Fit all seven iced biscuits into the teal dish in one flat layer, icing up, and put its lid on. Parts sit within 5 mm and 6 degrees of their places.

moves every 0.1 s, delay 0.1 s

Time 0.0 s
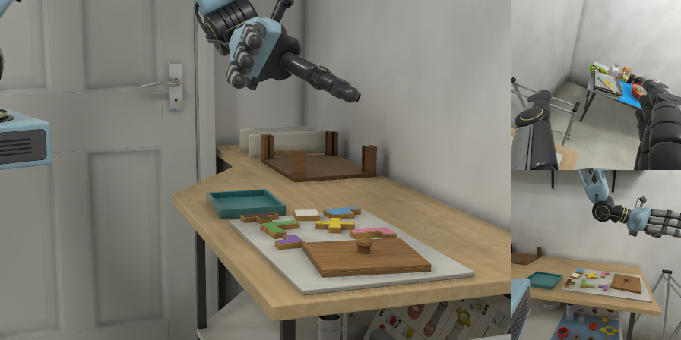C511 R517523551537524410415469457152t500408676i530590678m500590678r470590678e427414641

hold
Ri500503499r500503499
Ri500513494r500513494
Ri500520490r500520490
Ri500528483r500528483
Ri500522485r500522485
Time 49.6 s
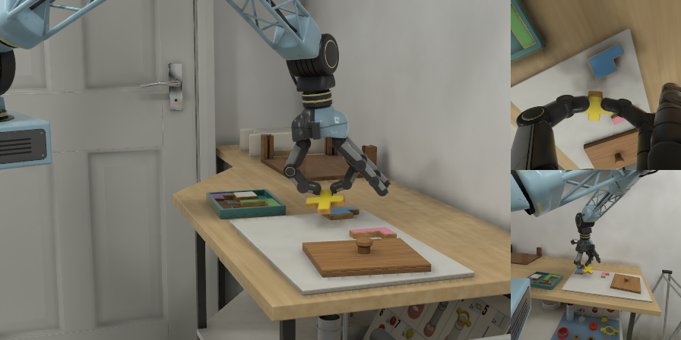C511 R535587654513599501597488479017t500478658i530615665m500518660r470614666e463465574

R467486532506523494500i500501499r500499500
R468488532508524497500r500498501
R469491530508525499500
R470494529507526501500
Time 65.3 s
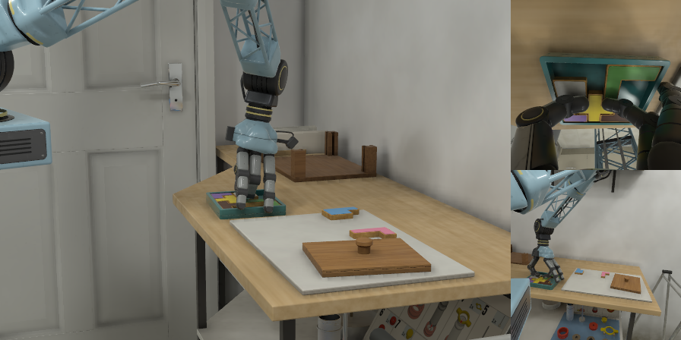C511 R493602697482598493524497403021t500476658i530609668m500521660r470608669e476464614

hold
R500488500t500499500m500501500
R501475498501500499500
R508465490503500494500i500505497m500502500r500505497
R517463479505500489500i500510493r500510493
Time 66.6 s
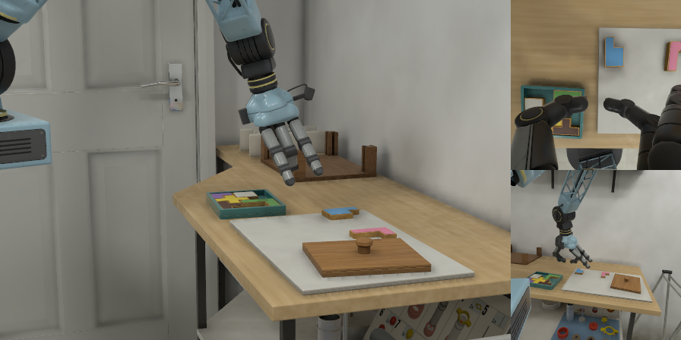C511 R521580665530595507526499403024t500475658i530624657m500522660r470625656e449437590

R541502456495500503500i500501499
R542504456494500508500i500503497
R542507457493500512500i500503497
R541510457494500514500i500505496
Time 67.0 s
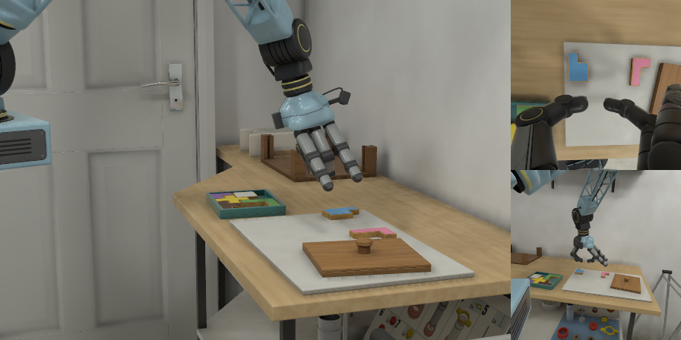C511 R538581647523597501527495404024t500475658i530621660m500522660r470625657e455449580

R538514461495500514500i500503497
R534517465496500512500
R525522474497500508500i500504496
R515525484498500504500
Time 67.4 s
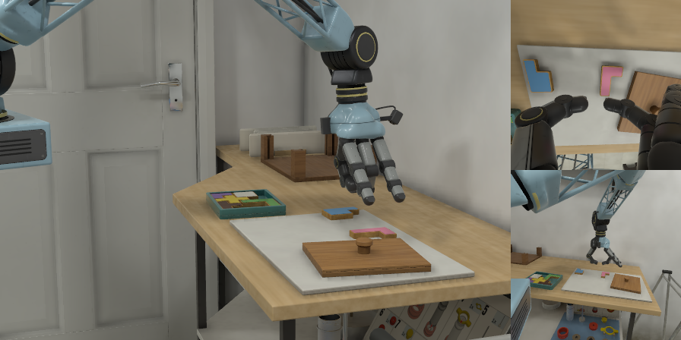C511 R553587630504600496528495404024t500475658i530620661m500522660r470625657e465466576

R507523493i500505496
R502518498i500505496
R500509501
Ri500501499
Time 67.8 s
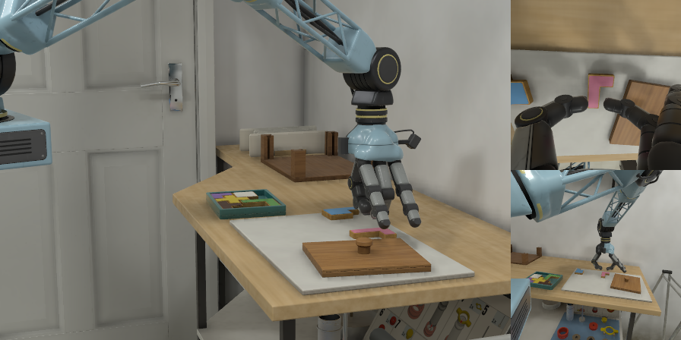C511 R555596627501600495528494404024t500475658i530624658m500522660r470625657e468472577

Ri500501499
R500500500
R500501500
R500506501i500502498
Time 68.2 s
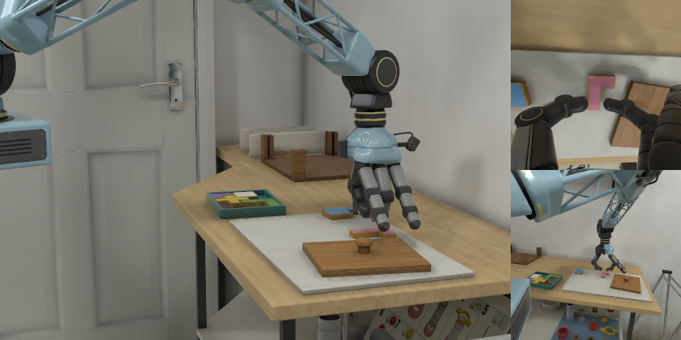C511 R555596628502600494528494404024t500475658i530623658m500522660r470625657e468472577

R500511501
R500512501
R500510500
R500507500
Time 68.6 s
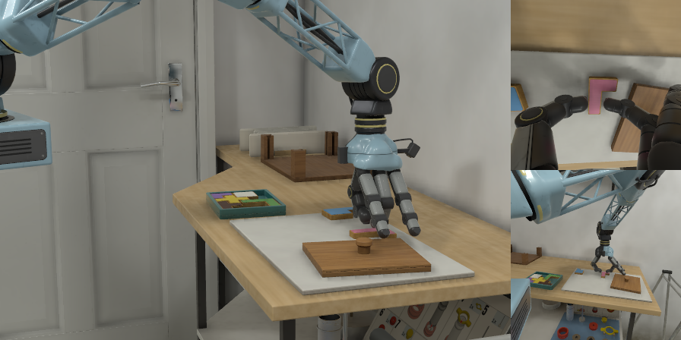C511 R555600628502600494528494404024t500475658i530623659m500522660r470625657e469474577

R500506500i500503497
hold
hold
hold
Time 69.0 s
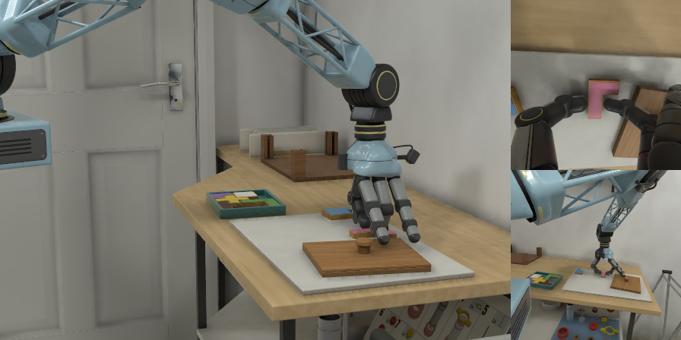C511 R555603628502600494528494404024t500475658i530622659m500522660r470625657e470475577

hold
Rt500502500i500502498m500498500
Rt500505500m500495500
hold
Rt500504500m500495500
Rt500499500m500499500
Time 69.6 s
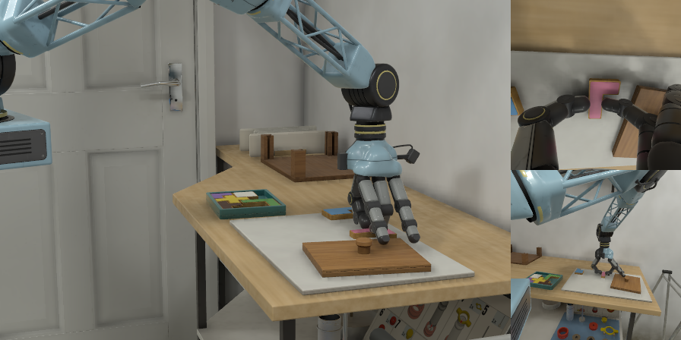C511 R555602628502600494528494404017t500479658i530621660m500519661r470625657e470475577

Rt500500499i500501499m500497498r500498502
Ri500499500r500496503
Rt500501499i500499501m500497498r500495504
Rm500497499
Ri500501499r500494504
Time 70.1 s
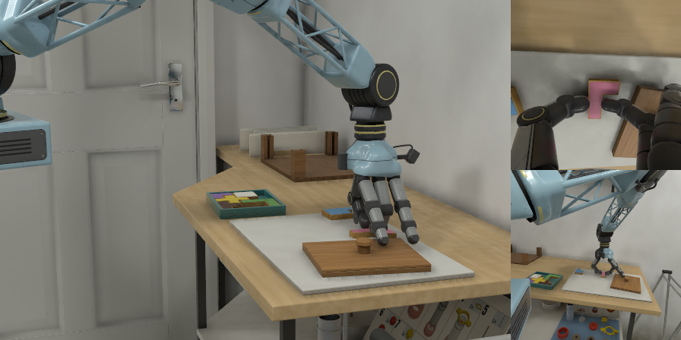C511 R555602628502600494528494404017t500478658i530618663m500518660r470620661e470475577

Rr500494504
R500498500r500495504
R500487500i500498501
R499475503500501499500i500497502
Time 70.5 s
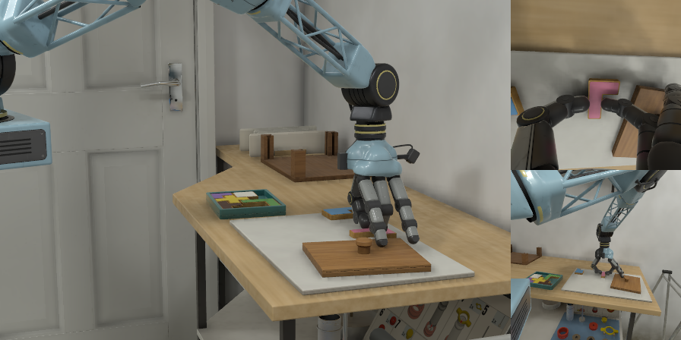C511 R555602628502600494528494404017t500478658i530618662m500518660r470616664e470475577

R491464512501505495500i500496503
R483462524503509492500
R475467534505514489500
R472477538507518487500
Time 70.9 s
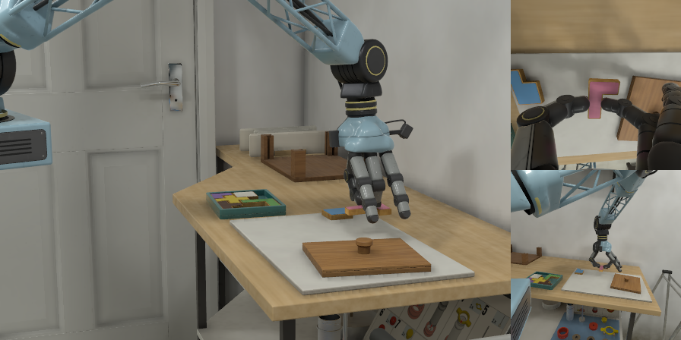C511 R552589633508600496521494402017t500478658i530615665m500518660r470614666e464463578

R472486538508520487500
R474490536509520489500
R476493535510520492500
R476495534511521494500
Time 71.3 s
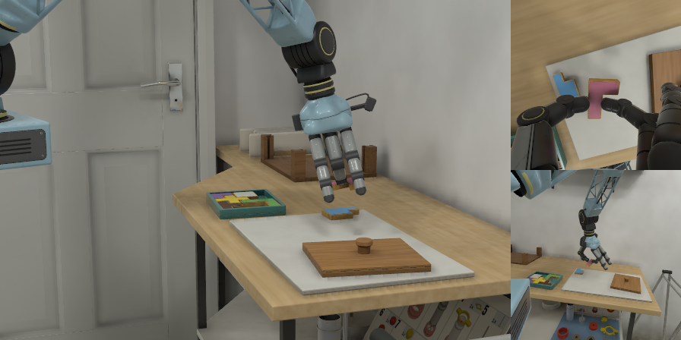C511 R540582650527596502490505401017t500478658i530614666m500518660r470614666e453442590

R476496535511522497500
R476497535511523500500
R477499535511524503500
R477500535510524504500
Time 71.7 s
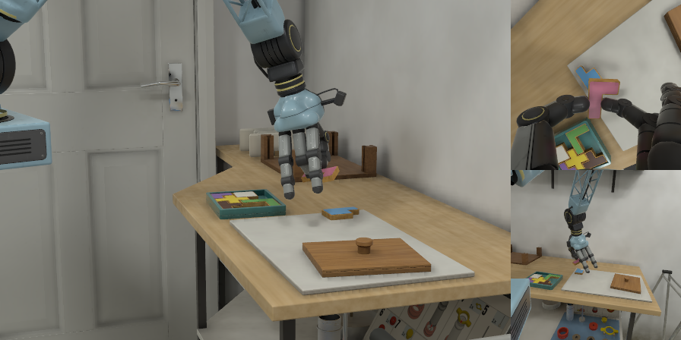C511 R531580665532594507459521411017t500478658i530614666m500518660r470614666e450433602

R478501535508524506500
R478501536507523508500
R478503535506522511500
R478504534504522513500
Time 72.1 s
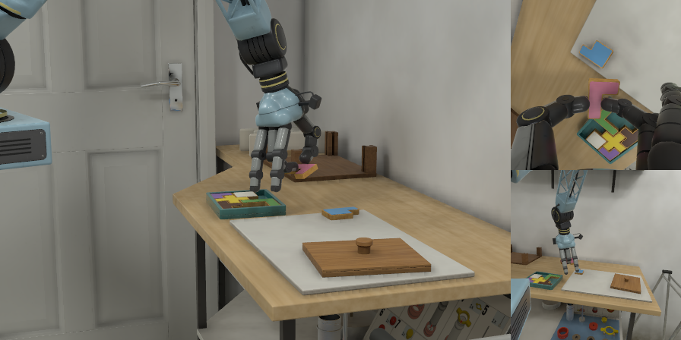C511 R521581680526596508429525434017t500478658i530614666m500518660r470614666e451432612

R479506536501521515500
R478508538499520516500
R477512540497519516500
R476517540496517514500
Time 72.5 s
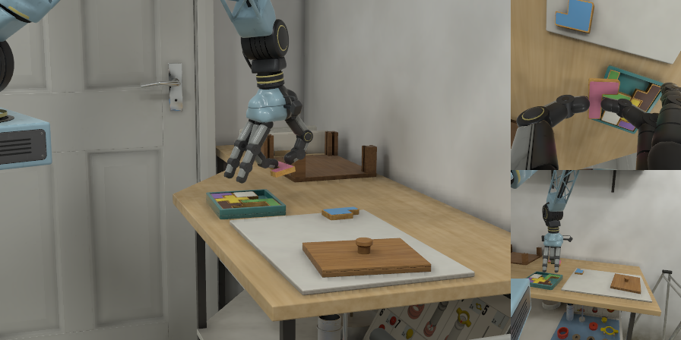C511 R512583693510599505411511456017t500478658i530614666m500518660r470614666e457437618

R481523532496513510500
R487527520497508506500
R494525509
R498520504
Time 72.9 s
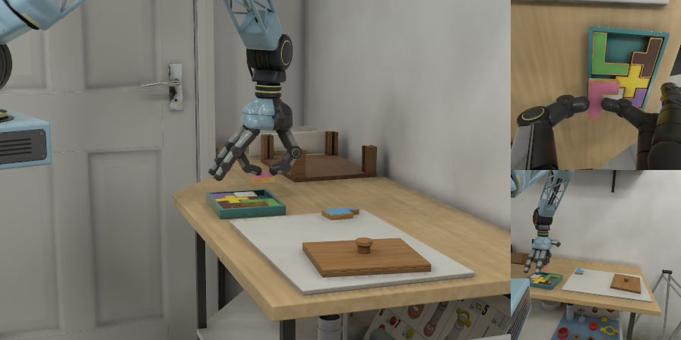C511 R504594706494600499403494475017t500478658i530614666m500518660r470614666e467448632

R500512500
hold
hold
hold
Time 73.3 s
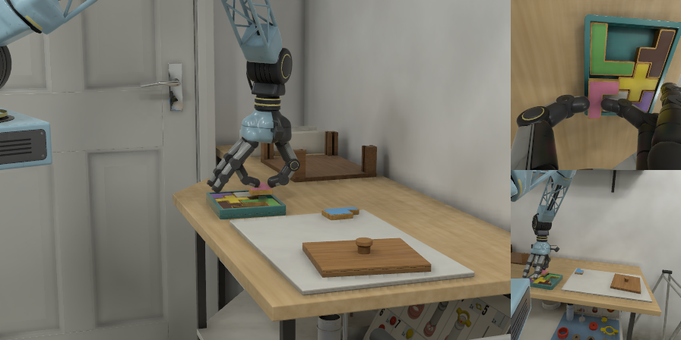C511 R504598707494600499403494475017t500478658i530614666m500518660r470614666e468450632

hold
R500501500
R499502499499500499500
R499503499
R500503500
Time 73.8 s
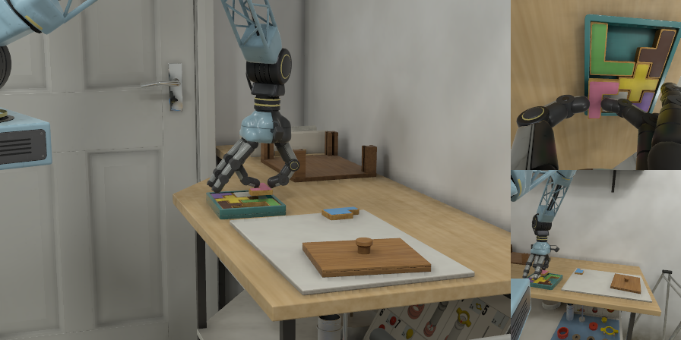C511 R503598707495600498403495475017t500478658i530614666m500518660r470614666e468450633

R500503499
R500504499
R500504500
R500504500
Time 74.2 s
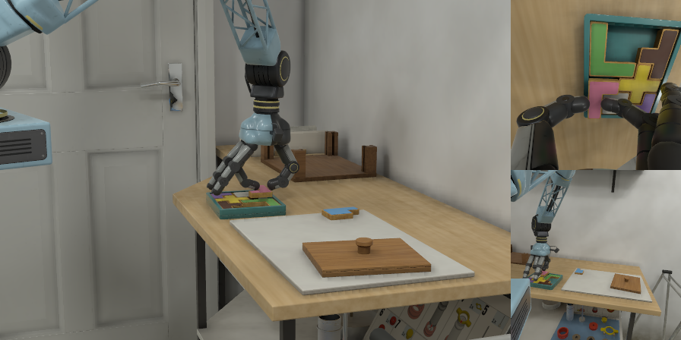C511 R503600707495600498403495475017t500478658i530614666m500518660r470614666e468450633

R500503500
R500502500
R500501500
hold
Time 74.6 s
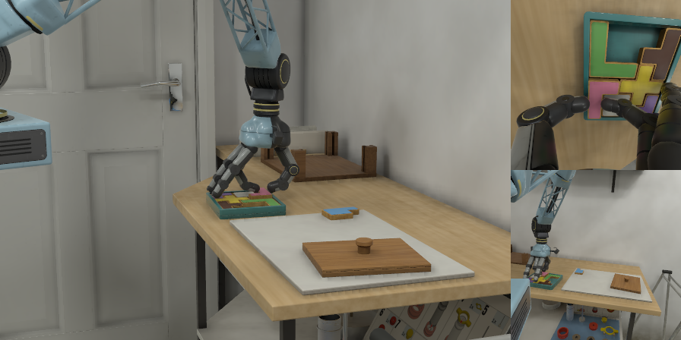C511 R504601707495600498403495475017t500478658i530614666m500518660r470614666e469451634

hold
Rm500499500
Rt500501500m500499500
Rt500499500m500501500
hold
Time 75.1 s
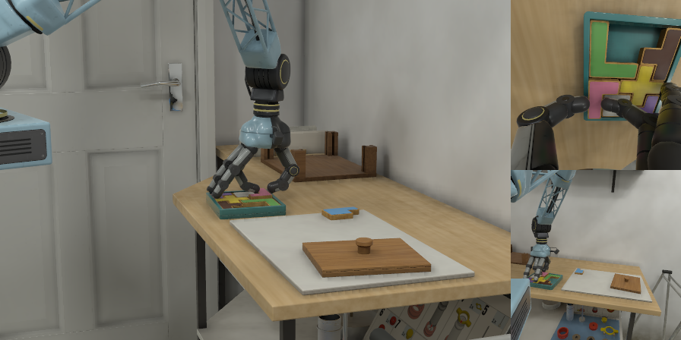C511 R504601707495600498403495475017t500478658i530614666m500518661r470614666e469451634

Rt500498500m500502500
Rt500498500i500504497m500503500r500504497
Rt500499500i500507494r500507494
Ri500508493r500509493
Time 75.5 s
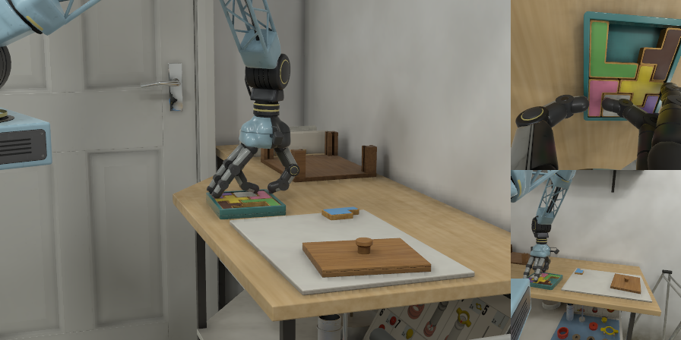C511 R504601707495600498403495475021t500476658i530616665m500521661r470615665e469451634

Ri500507494r500507494
hold
Ri500503498r500502498
hold
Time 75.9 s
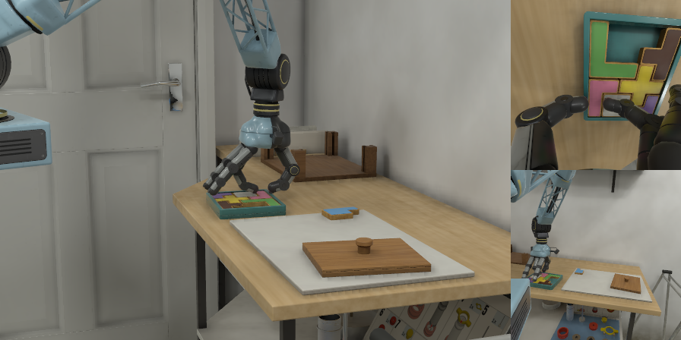C511 R504601707495600498403495475022t500476658i530623658m500522661r470623658e469451634

hold
R500488500t500498500m500502500
R502475498500502499500t500494500m500506500
R510466489502508497500t500491501m500509500
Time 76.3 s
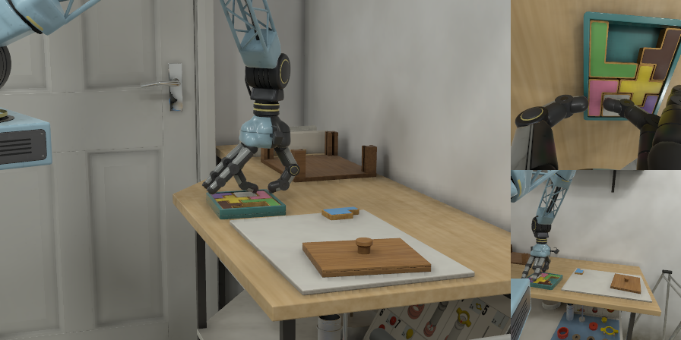C511 R504600707495600498403495475023t500476658i530625657m500522661r470624657e468450633

R519467479503515494500t500488502m500511500
R524475474504520493500t500491500
R524483475504523493500t500494500m500505500
R523490477504525495500
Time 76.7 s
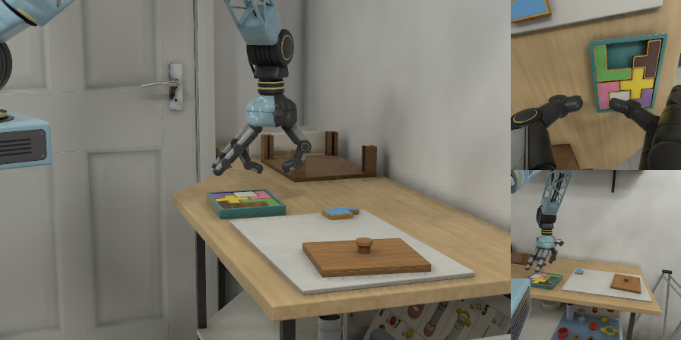C511 R511586698504600503400504498045t500465659i530625657m500533661r470624657e458438627

R521492478504526496500
R521493479503526497500
R520495480502525499500
R520497481502525500500
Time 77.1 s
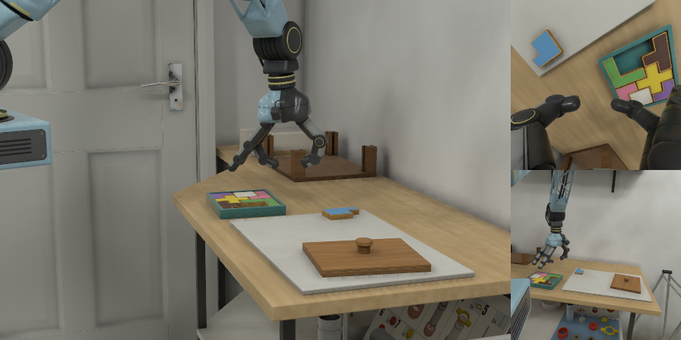C511 R521583689511599505407508536049t500463659i530625657m500535661r470624657e455434626

R520500480503526501500
R521502480502526502500
R521504480501525503500e510511491
R522505480501525504500e514516485
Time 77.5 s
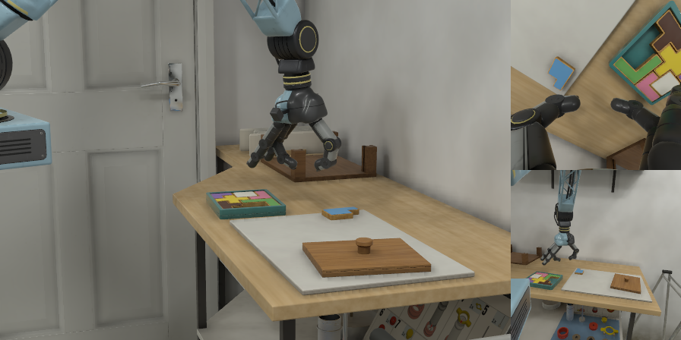C511 R529583681510599504427505568049t500463659i530625657m500535661r470624657e457437624

R523507478501525505500e517521481
R525509476500524506500e519524482
R525512476499522506500e520527481
R521517479499517505500e519526487
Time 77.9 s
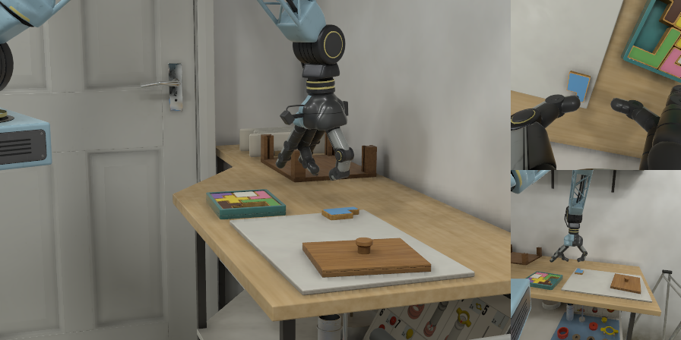C511 R538586673504600502451500587049t500463659i530625657m500535661r470624657e462443618

R517521483500511503500
R509521492500506501500
R503517497
R500510500
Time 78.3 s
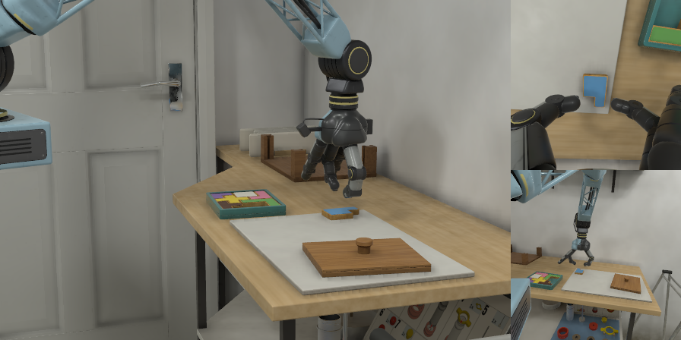C511 R545595666499600502469498595049t500463659i530625657m500535661r470624657e470454614

hold
hold
hold
R499505499
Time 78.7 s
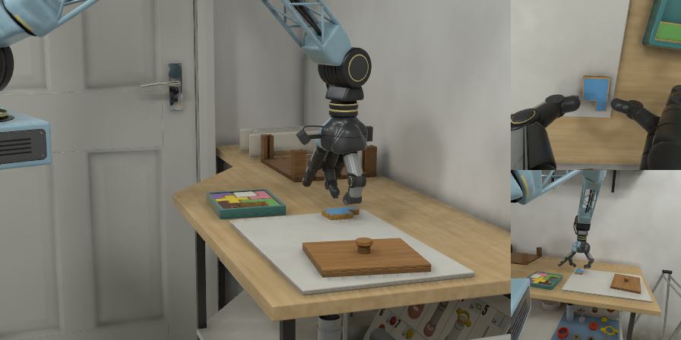C511 R545596666499600502469498595049t500463659i530625657m500535661r470624657e470454615

R498511498
R499513499
R500510500
R500507500
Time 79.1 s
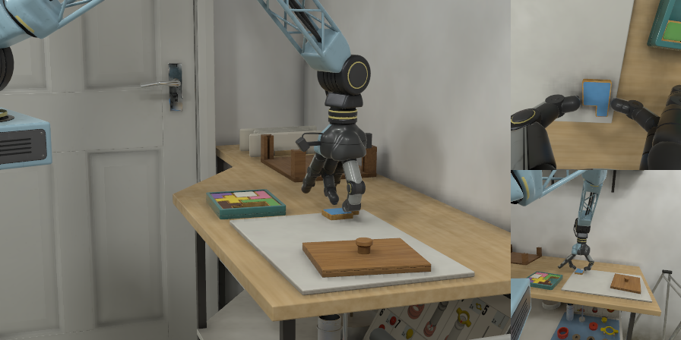C511 R544601666499600501469498595049t500463659i530625657m500535661r470624657e472457615

R500505499
hold
R500501500
hold
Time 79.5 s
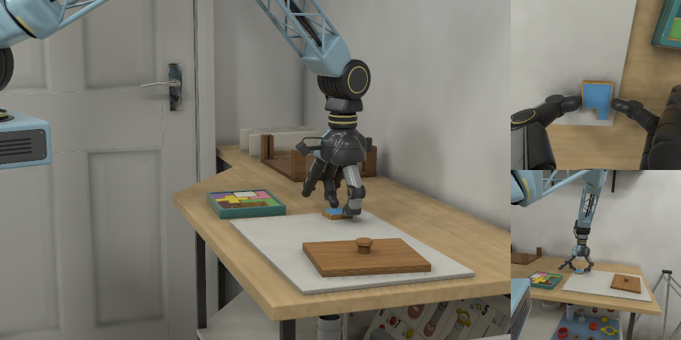C511 R544602666499600502469498595049t500463659i530625657m500535661r470624657e472457615

hold
Rt500504499m500497499
Rt500505499m500495499
hold
Rm500495500
Rt500502500m500499500
Rt500503499i500498501m500498499r500497503
Ri500496503r500494505
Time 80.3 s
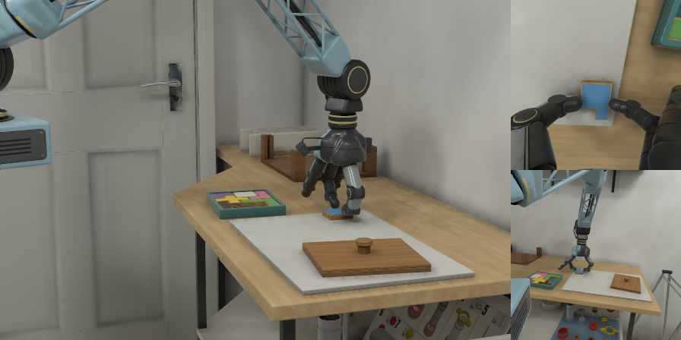C511 R544602666499600502469498595042t500466658i530624657m500531660r470624657e472457615

Ri500496503m500497499r500493506
Ri500494505
Ri500494505r500495504
hold
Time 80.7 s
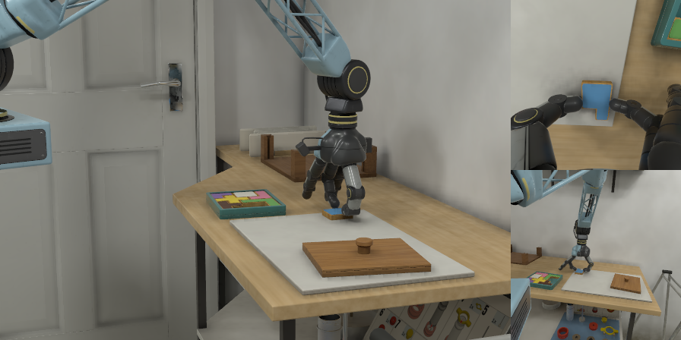C511 R544602666499600502469498595042t500467658i530620661m500532660r470618663e472457615

R499493500i500496503
R499480500500499500500
R494470502500493499500
R487470505500484498500
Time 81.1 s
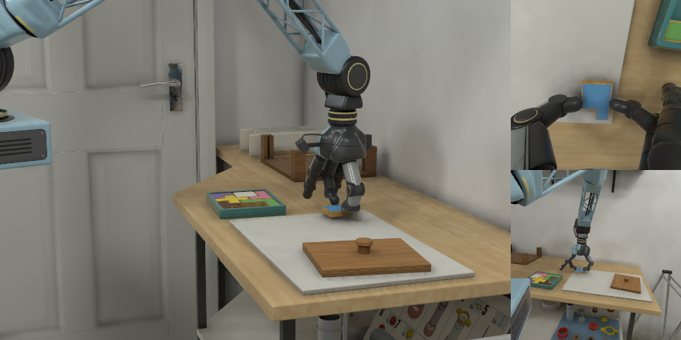C511 R544597665500600502468498595042t500467658i530614666m500532660r470615665e469453614

R481478507500477497500
R481486506500474497500
R483491506499473497500
R484493506499473498500
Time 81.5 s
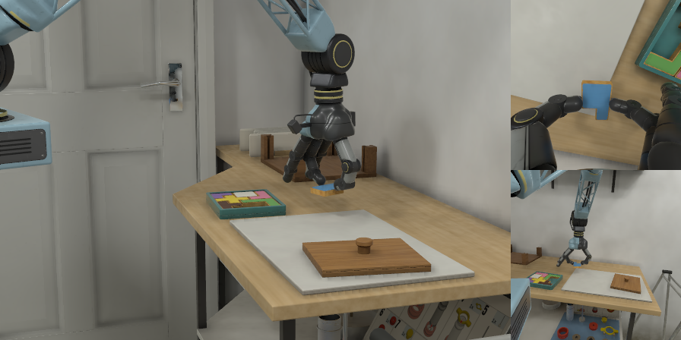C511 R538589668503600502442500582042t500467658i530614666m500532660r470615665e464447611

R485494505499473498500
R486495504499473498500
R487496504499473499500
R487496505498474499500
